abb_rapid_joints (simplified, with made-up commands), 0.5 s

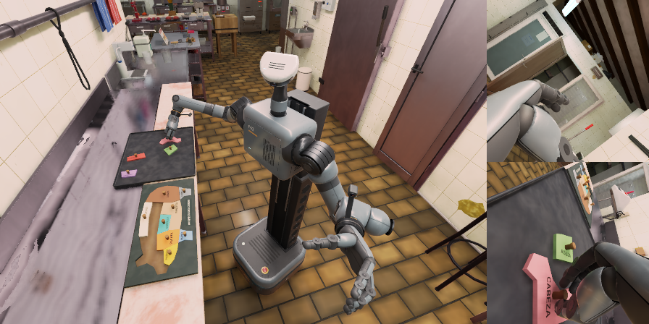R joints -25 49 53 82 97 -86 -110, 297 -696 39, 45 -22 -87, 53 84 6, 18, tips 17 30 124, 25 64 125, 6 65 125, -13 40 66. L joints -17 24 66 137 -129 43 -93, 396 504 436, 97 -18 17, -16 -98 -12, 96, tips 17 13 122, 29 -106 123, 6 -107 125, -18 -107 121. Torso joints 710. Base. Camera 638 558 874, -45 -60 -66, -80 60 -1
T_ROB_R: MoveAbsJ [-25.4,49.2,52.5,81.5,97.0,-86.0,-110.0], v10, fine, tool0;
T_ROB_R: g_MoveTo 18.0;
T_ROB_R: Set_thumb [16.7,29.7,124.0];
T_ROB_R: Set_index [25.0,63.6,125.2];
T_ROB_R: Set_middle [5.6,64.8,124.7];
T_ROB_R: Set_ring [-13.1,40.3,66.3];
T_ROB_L: MoveAbsJ [-16.5,24.2,65.7,137.0,-128.6,42.6,-92.8], v10, fine, tool0;
T_ROB_L: g_MoveTo 96.0;
T_ROB_L: Set_thumb [16.8,12.6,122.0];
T_ROB_L: Set_index [29.1,-106.0,123.5];
T_ROB_L: Set_middle [5.6,-106.9,124.6];
T_ROB_L: Set_ring [-18.0,-107.0,121.0];
Set_torso [710.1];
Set_base [0.0,0.0,0.0];

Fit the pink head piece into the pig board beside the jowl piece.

T_ROB_R: MoveAbsJ [-25.2,48.9,52.1,81.3,96.8,-85.7,-110.4], v10, fine, tool0;
T_ROB_R: g_MoveTo 0.0;
T_ROB_R: Set_thumb [16.8,33.7,123.1];
T_ROB_R: Set_index [24.6,57.7,124.4];
T_ROB_R: Set_middle [5.6,55.1,124.8];
T_ROB_R: Set_ring [-13.3,40.4,65.7];
T_ROB_L: MoveAbsJ [-16.5,24.2,65.7,137.1,-128.7,42.6,-92.8], v10, fine, tool0;
